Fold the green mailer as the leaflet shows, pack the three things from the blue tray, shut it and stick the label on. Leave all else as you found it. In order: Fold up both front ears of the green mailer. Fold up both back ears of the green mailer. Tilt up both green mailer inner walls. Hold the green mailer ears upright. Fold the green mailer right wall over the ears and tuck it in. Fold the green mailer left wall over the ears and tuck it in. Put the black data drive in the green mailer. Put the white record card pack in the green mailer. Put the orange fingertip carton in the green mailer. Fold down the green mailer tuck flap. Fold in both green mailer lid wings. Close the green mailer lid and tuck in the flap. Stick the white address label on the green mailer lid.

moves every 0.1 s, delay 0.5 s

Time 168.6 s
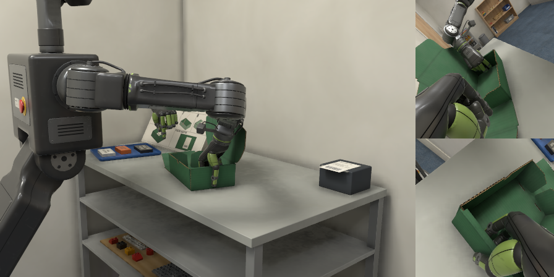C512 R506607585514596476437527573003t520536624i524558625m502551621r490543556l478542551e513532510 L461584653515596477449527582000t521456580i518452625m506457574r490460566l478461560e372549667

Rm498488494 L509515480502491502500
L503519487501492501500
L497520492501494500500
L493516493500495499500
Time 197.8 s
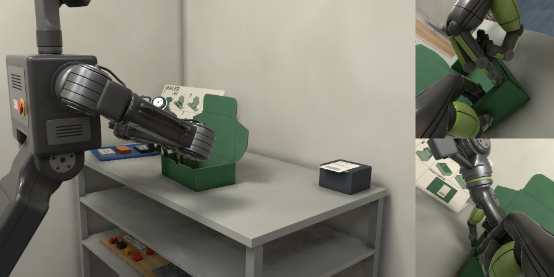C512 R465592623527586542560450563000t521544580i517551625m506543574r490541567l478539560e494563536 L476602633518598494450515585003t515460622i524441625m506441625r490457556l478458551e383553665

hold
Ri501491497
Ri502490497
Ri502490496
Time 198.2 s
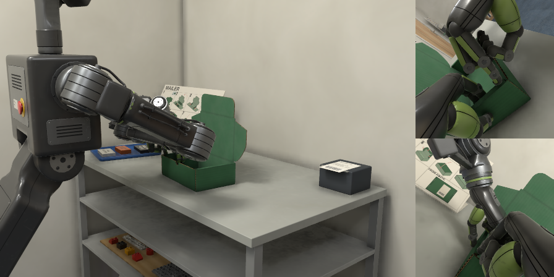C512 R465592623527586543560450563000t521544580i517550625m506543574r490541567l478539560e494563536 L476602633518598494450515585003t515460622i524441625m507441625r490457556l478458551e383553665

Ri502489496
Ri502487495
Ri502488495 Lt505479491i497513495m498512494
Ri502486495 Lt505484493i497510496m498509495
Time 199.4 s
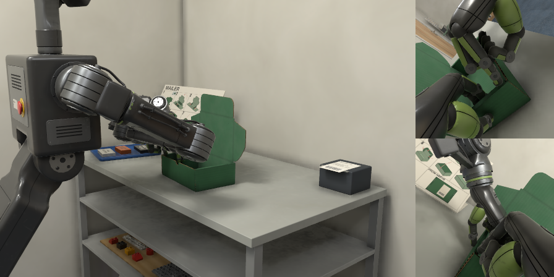C512 R465592623528586543560450562000t521544580i517550625m506543574r490541567l478539560e494564536 L476601633518598494450515585005t515461622i523441625m506441624r490457556l478458551e383553665

Ri504482492 Lt503492497i499505499
Ri504483493
R502520497i504482492 Lt503492498
R502518497
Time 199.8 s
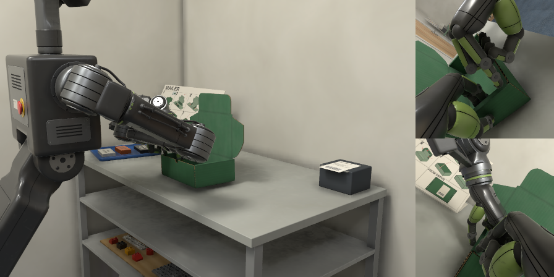C512 R465592623527586543560450562000t521544580i518551626m506543574r490541567l478539560e494564536 L475601633519598493450515585006t516462623i524442625m506442624r490457556l478458551e383553665

R502516498e500500501 L501500499m500505498
R501514497i504482492
R500512497i504482492
R500510497
R500508497 L501500498
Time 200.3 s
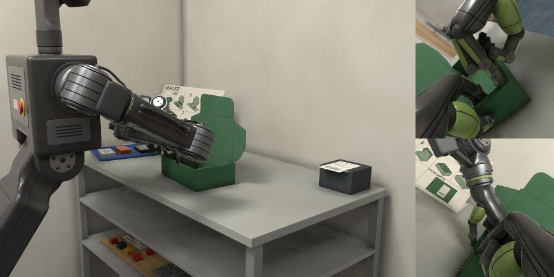C512 R465592623527586543560450563000t521544580i517550625m506543574r490541567l478539560e494564536 L476601633519598493450515585006t516462623i523442625m506441624r490457556l478458551e383553665

R499506497
hold
hold
Ri504485493
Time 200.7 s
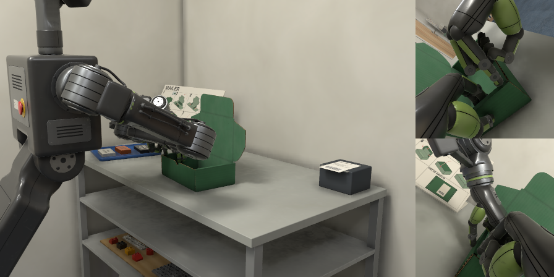C512 R465592623527587541560451563000t521544580i517548625m506543574r490541567l478539560e495563537 L476601633519598493450515585005t516462623i523442625m506442624r490457556l478458551e383553665

hold
Ri504486493 Lt502491497i500503499
hold
R497504496
R497494495i503488494
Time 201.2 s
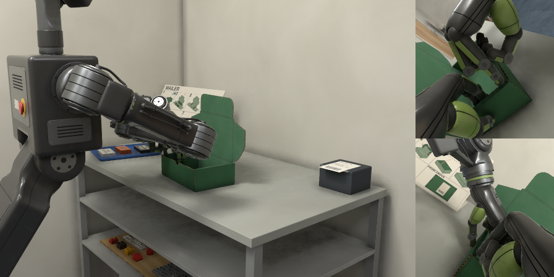C512 R466592623527587540560452563000t521544580i518545623m506543574r490541567l478539560e495562537 L476601633518598493450515585005t517462623i523442625m507442624r490457556l478458551e383553665

R499484493498498501500i502490495
R506476489497494500500i499502501e515482490
R512478482495490500500i498508504e523476478
R517481476494486500500i498508504e527475464
R520485473494483500500i499507503e527474453
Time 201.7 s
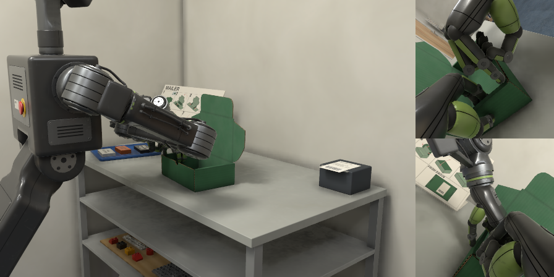C512 R465592622527588540561453564000t521544580i518541622m506543574r490541567l478539560e495562537 L476601633518598493450515585005t517462623i524442625m507442624r490457556l478458551e383553665

R522488472494482500500e525472446
R522492472495481501500i500502501e518473443
R521495472496481501500e512476441
R521498471497481500500e506476442
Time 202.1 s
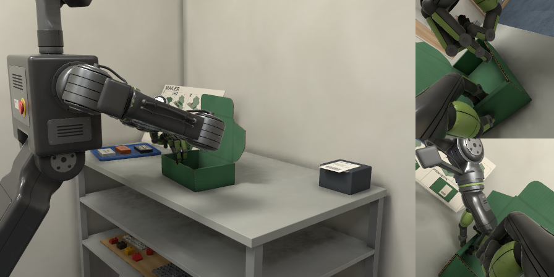C512 R468583617522590537553457573000t521544580i518542623m506543574r490541567l478539560e501556532 L476601633519598493450515585005t517462623i524441625m507441624r490457556l478458551e383553665

R522500471498481500500e501474445
R523499472498481501500
R522499473497482501500
R520499477498484501500
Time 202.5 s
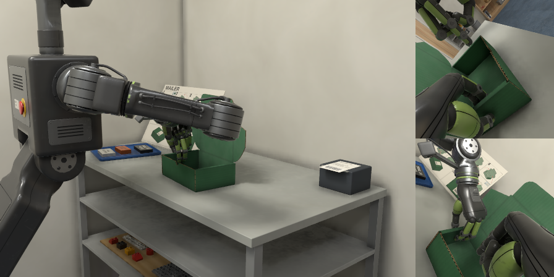C512 R477579605512593534531464588000t521544580i518547624m506543574r490541567l478539560e511544510 L476601633519598493450515585005t517462623i524441625m507441624r490457556l478458551e383553665

R512498486499490500500
R504498496500497500500
hold
hold
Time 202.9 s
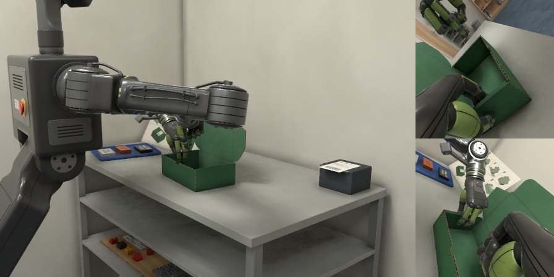C512 R487579593502595532505468595000t521544580i518547624m506543574r490541567l478539560e512533486 L476601633519598493450515585005t517462623i524441625m507442624r490457556l478458551e383553665

hold
R499500499 Lt501491497
hold
R499501499
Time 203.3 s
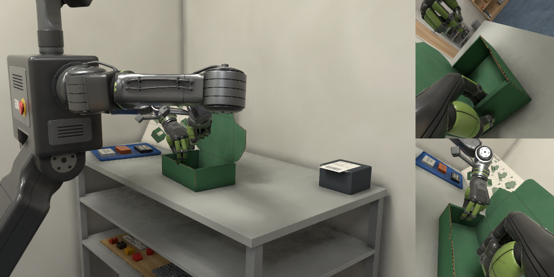C512 R491579588498595531494469595000t521544580i518547624m506543574r490541567l478539560e510524478 L476601633518598493450515585005t517462623i524441625m507441624r490457556l478458551e383553665

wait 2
R499499499
hold
L499499499t501495498i500502499m500502499
L499498499t501500500i500501500m500501500
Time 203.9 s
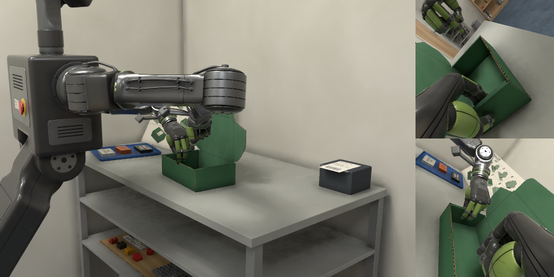C512 R491579588498595531494469595000t521544580i518547624m506543574r490541567l478539560e510524478 L476601633518598493450515585005t516462623i524441625m507441624r490457556l478458551e383553665

Lt500502500i500498500m500498500
Lt500504500i500496500m500496500
Lt499508500i500491500m500492500r500501502l500501501
Lt499509501r500500504l500500503
Li499496500r500501504l500501503
Lr500503504l501502506
Lr500503504
Lt500501500r500501504l500500503
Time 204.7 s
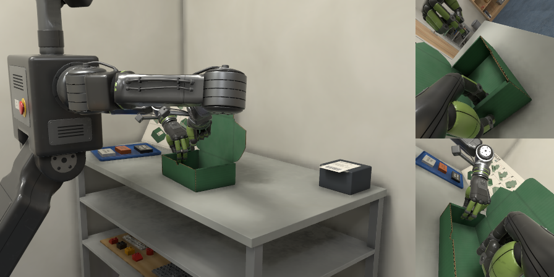C512 R491579588498595531494469595000t521544580i518547624m506543574r490541567l478539560e510524478 L476601632518598493450515585010t516464623i524439625m507439625r490457556l478458551e383553665

Lr500499503l500500502
Lr500500502
Lr500500502
hold
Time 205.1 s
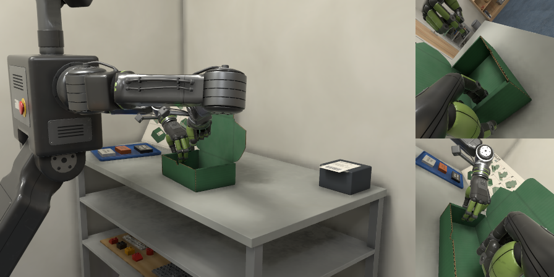C512 R491579588498595531494469595000t521544580i518547624m506543574r490541567l478539560e510524478 L476601632518598493450515585025t515473624i524432625m507433625r490458560l478460555e383553665

R502499495500499500500 L499493500
R511499484499497500500 L499476500
R520498473499496499500e491484477 L498461500500499500500t500502500i500498500m500498500
R523497468499495499500e488499471 L495462504501496500500
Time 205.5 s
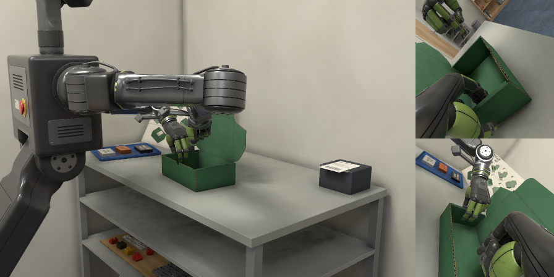C512 R491579588498595531494469595000t521544580i518547624m506543574r490541567l478539560e510524478 L476601632518598493450515585026t515474624i523432625m507433625r490460565l479461559e383553665

R523498467499494500500e487513470 L490473509502492500500t500505500i500495500m500495500
R523499467499494500500 L485485515502487500500
R523498468499494499500 L482493521503483500500t500504500i500496500m500496500
R523498467498494500500 L480499523503482500500t500504500i500496500m500496500
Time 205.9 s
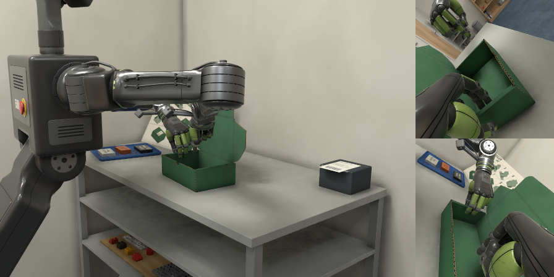C512 R494579583497595530491470595000t521544580i518547624m506543574r490541567l478539560e509521476 L476594633519598493450515585026t515474624i523432625m507433625r490460566l479461559e383551665

R522497468499494500500 L479499523504482499500t500505500i500496500m500496500
R514498479499496500500 L479499523504481499500t500506500i500495500m500495500
R505499492499498500500 L480499523504481500500
L480499524503482500500t500505500i500495500m500495500
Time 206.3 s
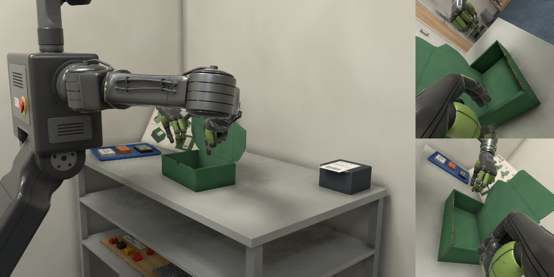C512 R505579569495596529483471594000t521544580i518547624m506543574r490541567l478539560e504524462 L471584638519598499437513577035t515478624i523428625m507428625r490460566l479461559e376544668

R499500501 L480499524503482500500
L480499525503481500500t500505500i500495500m500495500
L481498526503481500500
L481498530503482500500t500506500i500494500m499494500
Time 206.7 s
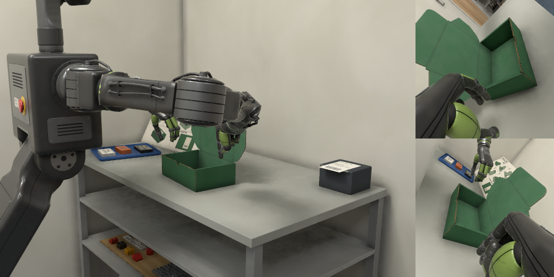C512 R512578558492596527477472593000t521544580i518547624m506543574r490541567l478539560e499526454 L463584649518598510418510557046t515484624i524422625m507422625r490460566l479461559e362540668

L481499533503482500500
L481499536502482500500m500497500
L482498539501482500500
L482498542501482500500
